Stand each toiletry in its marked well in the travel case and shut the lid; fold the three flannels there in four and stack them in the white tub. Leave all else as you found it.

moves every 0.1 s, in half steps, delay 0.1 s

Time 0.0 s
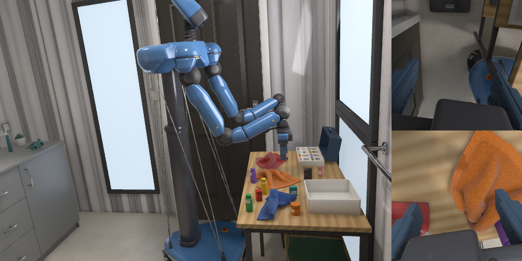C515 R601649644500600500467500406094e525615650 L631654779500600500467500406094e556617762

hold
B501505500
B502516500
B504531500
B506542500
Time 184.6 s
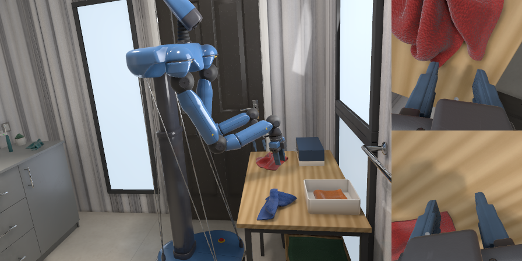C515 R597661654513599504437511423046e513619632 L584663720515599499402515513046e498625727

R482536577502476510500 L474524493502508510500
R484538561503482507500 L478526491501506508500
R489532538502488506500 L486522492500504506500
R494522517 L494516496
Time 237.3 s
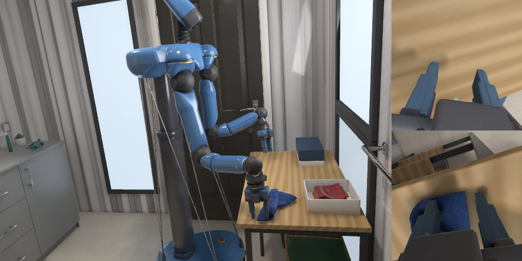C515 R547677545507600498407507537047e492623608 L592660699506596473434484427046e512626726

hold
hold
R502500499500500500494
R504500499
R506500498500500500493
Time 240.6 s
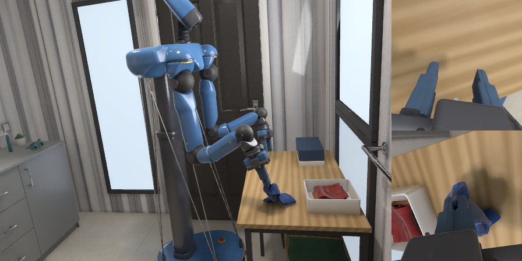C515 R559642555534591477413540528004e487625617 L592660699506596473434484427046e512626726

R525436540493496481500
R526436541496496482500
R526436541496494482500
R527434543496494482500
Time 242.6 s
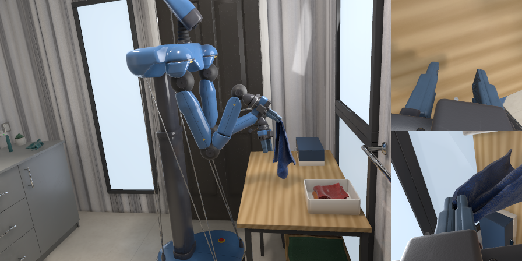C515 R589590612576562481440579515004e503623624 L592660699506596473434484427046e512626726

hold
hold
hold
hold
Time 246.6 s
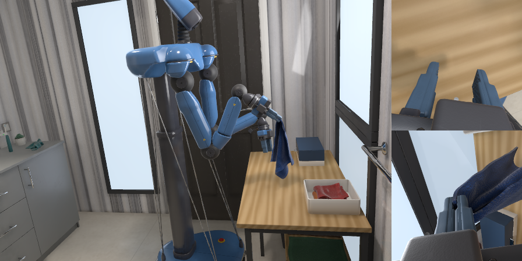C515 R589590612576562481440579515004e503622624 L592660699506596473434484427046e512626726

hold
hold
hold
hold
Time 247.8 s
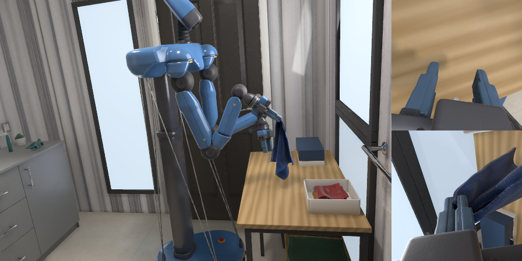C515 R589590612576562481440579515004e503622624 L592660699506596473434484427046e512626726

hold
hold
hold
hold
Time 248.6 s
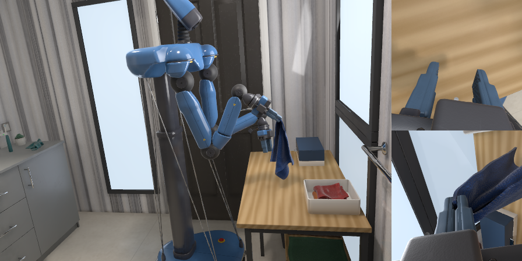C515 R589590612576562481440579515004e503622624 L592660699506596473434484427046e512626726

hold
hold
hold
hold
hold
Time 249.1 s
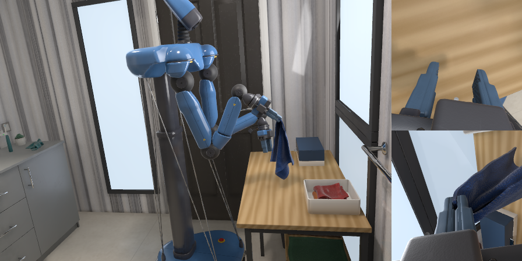C515 R589590612576562481440579515004e503622624 L592660699506596473434484427046e512626726

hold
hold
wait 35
L500498500500500500503
R503500503499502498500 L500496496497498499500
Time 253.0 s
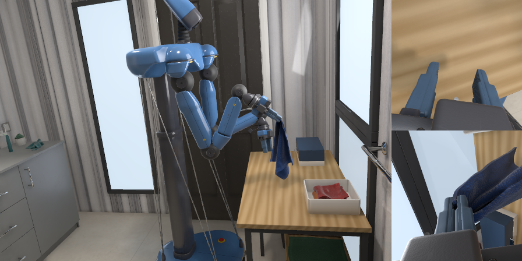C515 R589590612576562481440579515004e503622624 L592660699506596473434484427046e512626726

R507500508499506498500 L503494490495498493504
R512500515500510500500 L503490486493498488500
R517498522502512499500 L504486482491496482506
R521500528502516499500 L507482478487494477500
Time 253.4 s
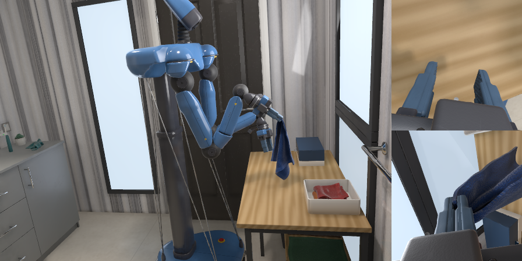C515 R592590614575562477441579518004e504622625 L592658697513594469434485426052e510626727

R526500531500518500500 L507478474485492476500
R526500531499518498500 L507478472484492474500
R525500531499518498500 L507478472486492473504
R525500531500518500500 L505476474486492473500
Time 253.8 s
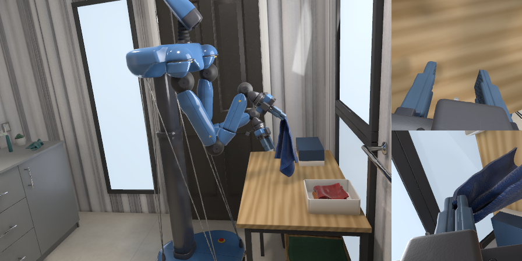C515 R597591621572561467445579526004e510620630 L594654691533586460436489424056e500625728

R526500531502520499500 L505476474484492474500
R525500531502520499500 L507476472486492473500
R525500531500518500500 L507476472486492473500
R525500531500518500500 L505478473486492475500
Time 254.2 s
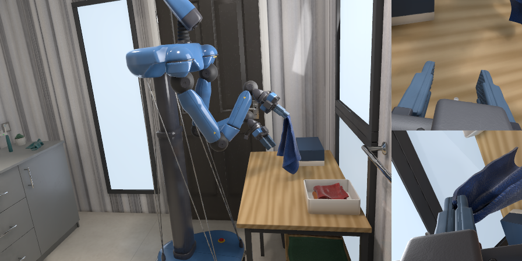C515 R603591628566562457449579535004e516617636 L596648685552573454439493421056e491623732

R524500530500518500500 L505482473487492477500
R524500530500518500500 L504484471489492476500
R522500530502518499500 L502484471490490478500
R521502528502518499500 L502482471490490478500
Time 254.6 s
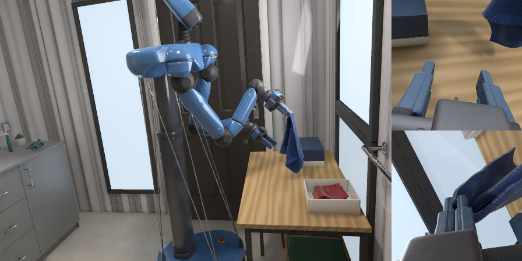C515 R609591634559562448454579541004e522613642 L596645678566558452444497417056e485620738

R521502528500518500500 L504484471490490478500
R521500528500520500500 L503484469490490478500
R522500530500520500500 L501482470490492478500
R524502530500518500500 L502484471490492478500
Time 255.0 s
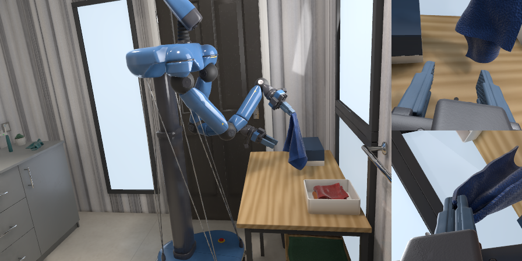C515 R613591641550562439461579548004e528607648 L597641672578542454450499413056e487619746

R521502528502518499500 L502484471490490478500
R518500525501516497500 L501484474491492482500
R515500522499512498500 L501486478492494484500
R510500515500510500500 L501490485495494487500
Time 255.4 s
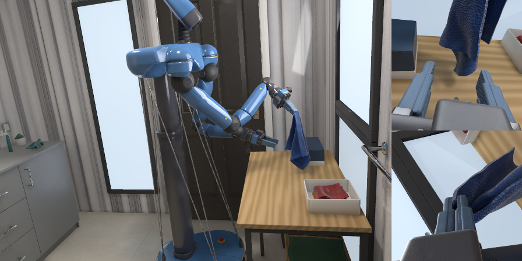C515 R618592647542561433468579552004e534601654 L597637666586526457455500411056e492620750

R508500510502506499500 L500494489497496493500
L500496496
L500498500
hold
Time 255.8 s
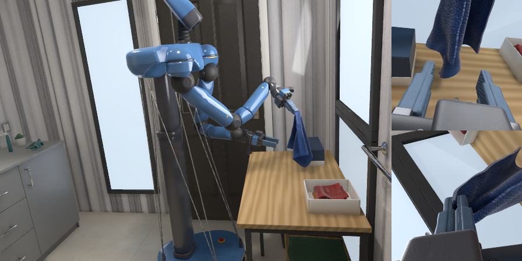C515 R620592649540562432470579554004e536598656 L597636664588521458457500410056e495621750

R498500501500502500500
hold
hold
R500498500500500500500
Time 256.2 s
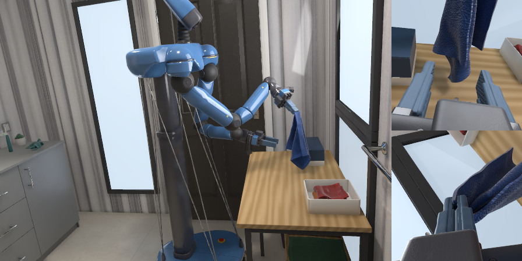C515 R619592649539562432470579554004e536597656 L597636664588521458457500410056e495620750

hold
hold
hold
hold
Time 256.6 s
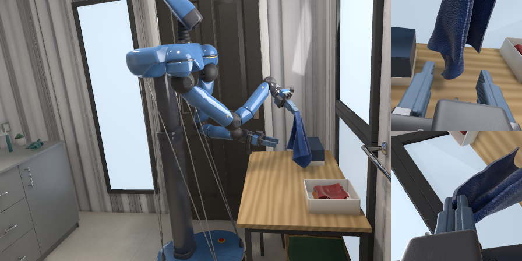C515 R620592649539562432470579554004e536597656 L597636664588521458457500410056e495620750

hold
hold
hold
hold
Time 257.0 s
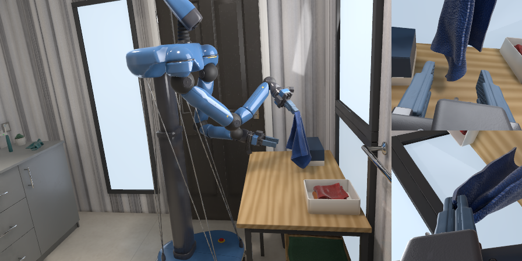C515 R620592649539562432470579554004e536597656 L597636664588521458457500410056e495620750

hold
hold
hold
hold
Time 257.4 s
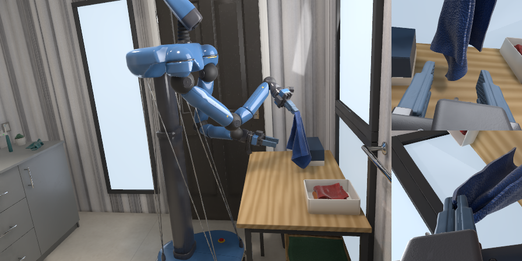C515 R620592649539562432470579554004e536597656 L597636664588521458457500410056e495620750

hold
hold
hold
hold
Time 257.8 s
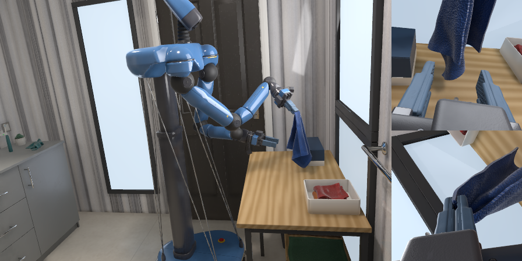C515 R620592649539562432470579554004e536597656 L597636664588521458457500410056e495620750

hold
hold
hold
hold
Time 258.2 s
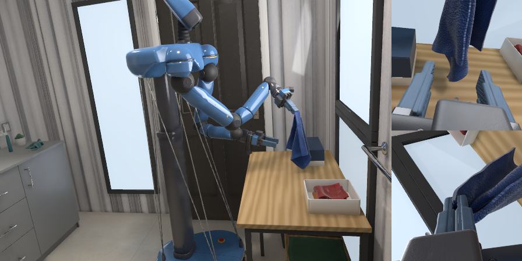C515 R620592649539562432470579554004e536597656 L597636664588521458457500410056e495620750

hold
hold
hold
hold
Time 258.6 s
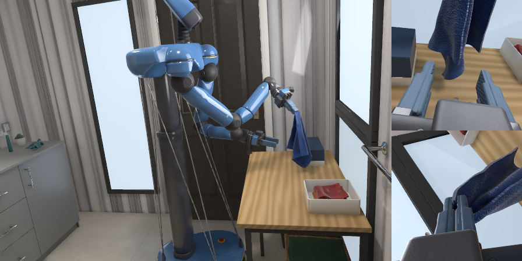C515 R620592649539562432470579554004e536597656 L597636664588521458457500410056e495620750

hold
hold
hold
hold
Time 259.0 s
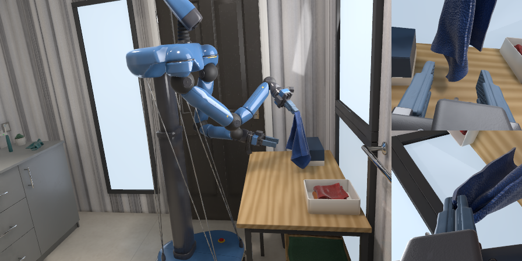C515 R620592649539562432470579554004e536597656 L597636664588521458457500410056e495620750

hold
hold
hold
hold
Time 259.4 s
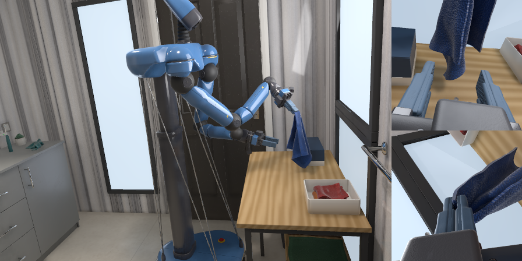C515 R620592649539562432470579554004e536597656 L597636664588521458457500410056e495620750

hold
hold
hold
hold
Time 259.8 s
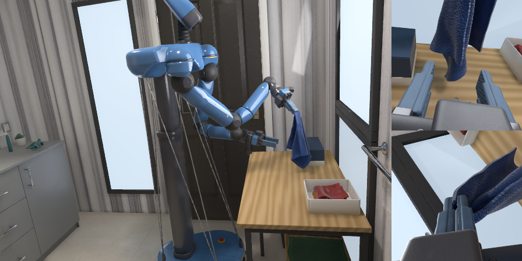C515 R620592649539562432470579554004e536597656 L597636664588521458457500410056e495620750

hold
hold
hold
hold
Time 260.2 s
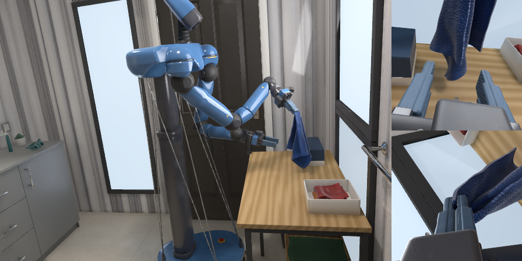C515 R620592649539562432470579554004e536597656 L597636664588521458457500410056e495620750

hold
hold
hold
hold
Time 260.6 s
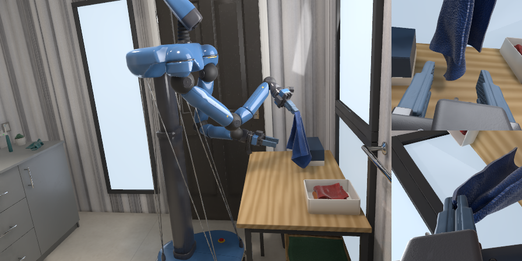C515 R620592649539562432470579554004e536597656 L597636664588521458457500410056e495620750

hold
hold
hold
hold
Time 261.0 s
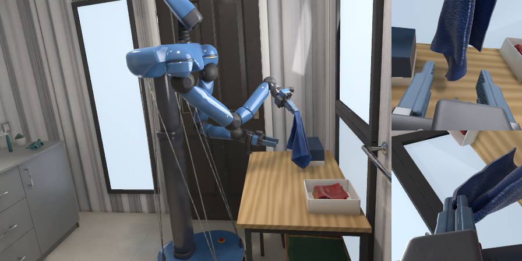C515 R620592649539562432470579554004e536597656 L597636664588521458457500410056e495620750

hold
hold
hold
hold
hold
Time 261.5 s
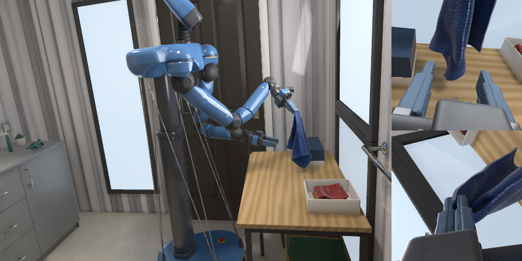C515 R620592649539562432470579554004e536597656 L597636664588521458457500410056e495620750

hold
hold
L507500495500496500493
L515502490501494502500
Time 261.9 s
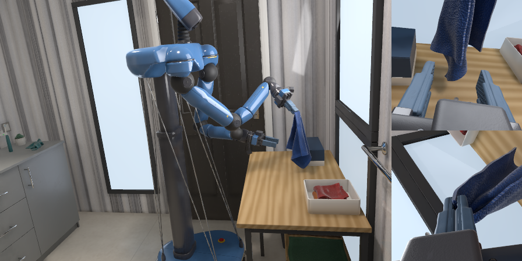C515 R620592649539562432470579554004e536597656 L597636664588521458457500410056e495620750

L523504483502490506500
L532506477503486507500
L533508479503488507500
L532506482502490506493
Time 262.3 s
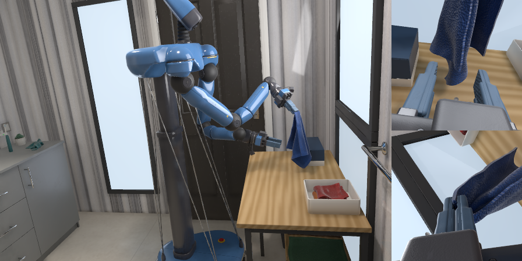C515 R619592649539562432470579554004e536597656 L603637660591525465464500407049e501623744

L527506488501494504500
L524506491
L521506494
L521506494
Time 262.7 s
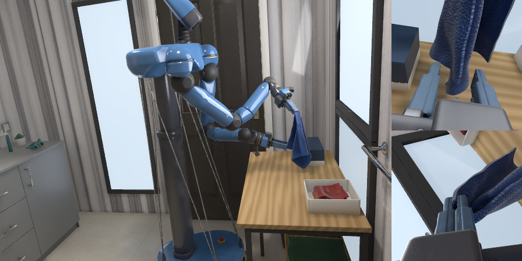C515 R620592649539562432470579554004e536597656 L609639657591528470469500405042e505625737

L515504494
L511502494
hold
hold
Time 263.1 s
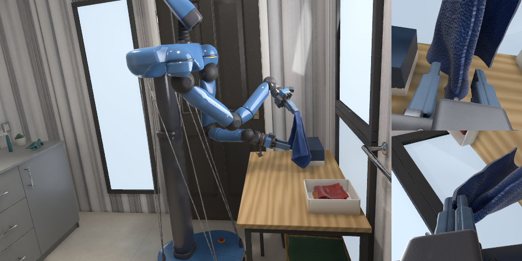C515 R620592649539562432470579554004e536597656 L613640656591528470469500405042e507625734

hold
L498500501500500500493
hold
L500500500
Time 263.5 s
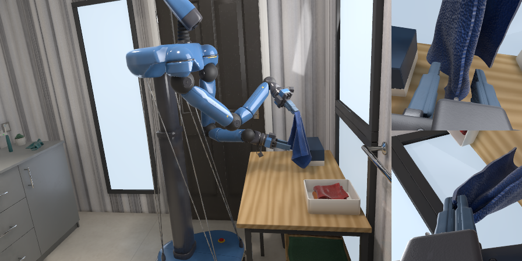C515 R620592649539562432470579554004e536597656 L613640656591528470469500405042e507625734

hold
hold
hold
L500498500500500500493
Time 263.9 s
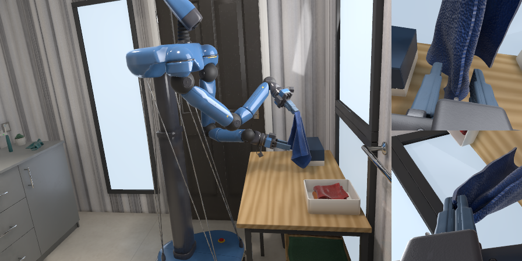C515 R620592649539562432470579554004e536597656 L613640656591528470469500405035e507625734

L500500500500500500493
L500500500500500500493
L500500500500500500493
L500498500500500500493
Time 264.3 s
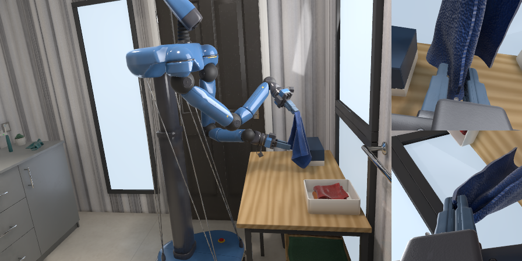C515 R620592649539562432470579554004e536597656 L613640656591528470469500405021e507625734

L498498501500500500493
L498500501500500500494
L500500500500500500495
L500500500500500500497
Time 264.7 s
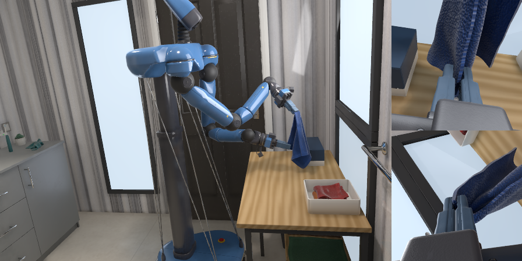C515 R620592649539562432470579554004e536597656 L613640656591528470469500405007e507625734

L500500500500500500497
hold
hold
hold
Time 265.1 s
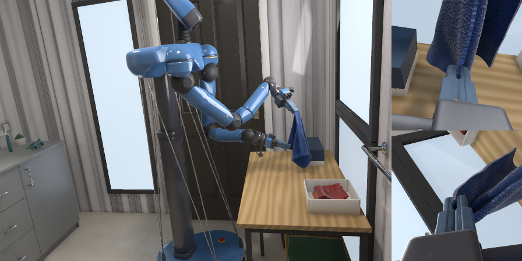C515 R620592649539562432470579554004e536597656 L613640656591528470469500405003e507625734

L500498500500500500497
hold
hold
L500500500500500500504
hold
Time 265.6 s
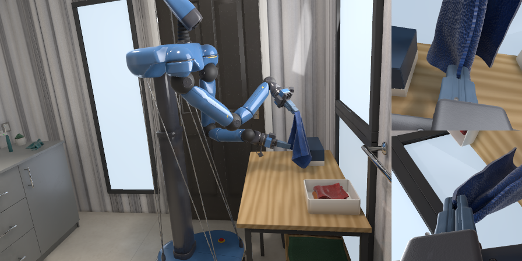C515 R620592649539562432470579554004e536597656 L613640656591528470468500405003e507625734

R499500496500498500500 L498498501502500499500
R496502489500492500500 L499498503506504500500
R490506480500486500500 L498496505511508502500
R484508470500478500500 L496494508520512501500
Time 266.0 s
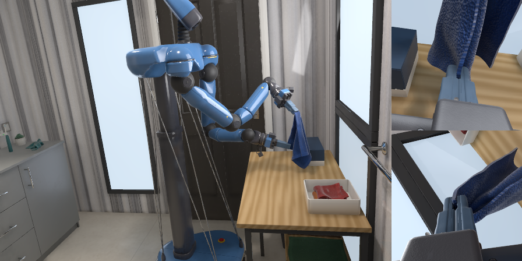C515 R619592648541562433468579553004e535599655 L613640656591528469467502406003e507625734

R482510462500472500500 L496494508524514502500
R481510460500472500500 L497494510526514501500
R481510460500470500500 L495492510526516501500
R481512460500470500500 L496494512527516503500
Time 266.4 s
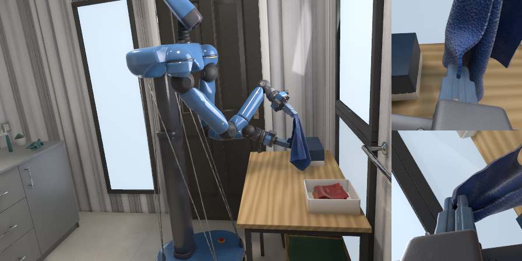C515 R616595640553562442458579546004e528608647 L613639658587535466458517411003e506625735

R479512461500470500500 L498494511529516502500
R480512463498472501500 L497490510529516502500
R481512466499474503500 L496486508529516502500
R482512468502478506500 L496482508529516502500
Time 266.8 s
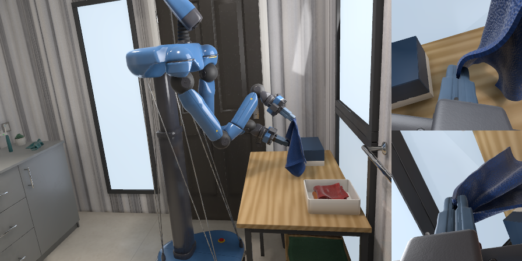C515 R611597632565562456449579535004e518616638 L612637660582544463447534422003e505625734

R482514470503480507500 L498480505529518502500
R483516472503480507500 L499478503529518502500
R481516473503482507500 L498478505529516502500
R481514471503482507500 L498478505530516501500
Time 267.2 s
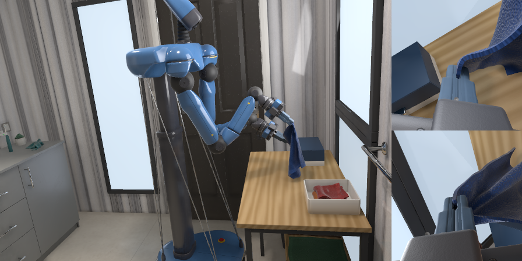C515 R607601625569566469440576527004e512619632 L611633662576553463437548439003e507625732

R481514471503482507500 L498476505530518501500
R483514472502482506500 L498476505529518502500
R484516474502486506500 L497476503529516502500
R485516478503492507500 L498476501529516504500
